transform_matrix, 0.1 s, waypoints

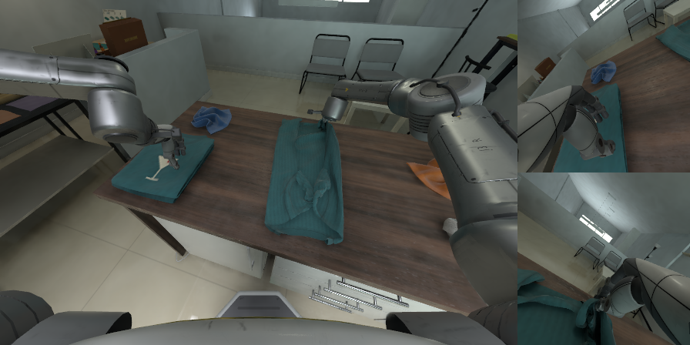R 913 -337 899, 37 -16 -92, 85 -35 40, 0, tips 17 42 135, 26 53 135, 5 53 136, -11 51 131. L 521 251 1002, 0 0 -100, -99 -13 0, 42, tips 14 -21 134, 25 -80 136, 7 -80 135, -11 -81 131. Base. Head 0 49. Camera 135 0 1378, 66 0 -75, 0 -100 0
right matrix: 0.381 0.848 0.368 0.913 0.924 -0.348 -0.156 -0.337 -0.005 0.400 -0.917 0.899; gripper: 0.000; thumb: 0.017 0.042 0.135; index: 0.026 0.053 0.135; middle: 0.005 0.053 0.136; ring: -0.011 0.051 0.131
left matrix: 0.129 -0.992 0.000 0.521 -0.992 -0.129 -0.001 0.251 0.001 0.000 -1.000 1.002; gripper: 0.042; thumb: 0.014 -0.021 0.134; index: 0.025 -0.080 0.136; middle: 0.007 -0.080 0.135; ring: -0.011 -0.081 0.131
base: 0.000 0.000 0.000
head: 0.001 0.849

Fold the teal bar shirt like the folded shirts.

right matrix: 0.382 0.850 0.364 0.918 0.924 -0.348 -0.157 -0.328 -0.007 0.396 -0.918 0.889; gripper: 0.001; thumb: 0.024 0.087 0.110; index: 0.018 0.029 0.122; middle: 0.005 0.039 0.127; ring: -0.011 0.052 0.131
left matrix: 0.136 -0.991 0.004 0.521 -0.991 -0.136 -0.002 0.250 0.002 -0.003 -1.000 1.002; gripper: 0.043; index: 0.024 -0.080 0.135
head: 0.014 0.841
